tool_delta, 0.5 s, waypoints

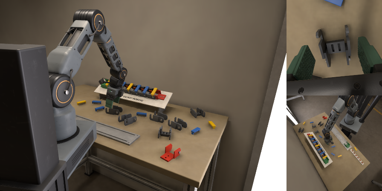R -162 429 1103, -20 98 6, 32 0 95, 75. Base. Camera 489, 1 33 95, 100 -3 0

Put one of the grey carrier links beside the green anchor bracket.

R493500529499500501460 B500500500
